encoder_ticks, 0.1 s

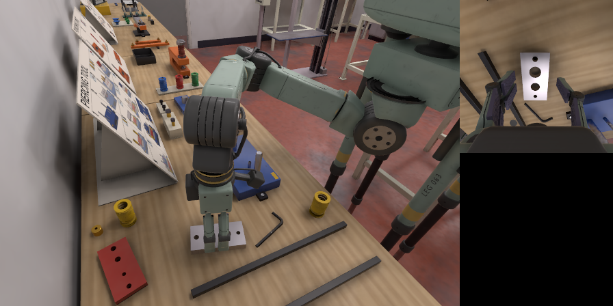R joints 50 104 -78 106 -73 98 -104, 691 44 49, 0 -1 -100, -29 -96 0, 76. Torso joints 584. Base. Camera 792 313 477, -33 -69 -64, -91 41 3
2612,3234,1163,3252,1215,3159,862,76,584,0,0,2048

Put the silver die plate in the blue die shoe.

2612,3229,1158,3261,1211,3153,869,76,584,0,0,2048
